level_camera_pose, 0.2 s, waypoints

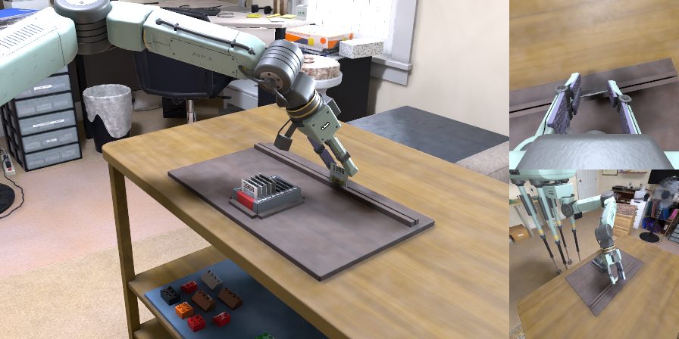R 171 426 963, 52 82 24, 42 0 -91, 45. Camera 491, 0 42 91, 100 0 0
R543606491552582524542500409045

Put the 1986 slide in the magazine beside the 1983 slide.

R543605491552582524542500409043
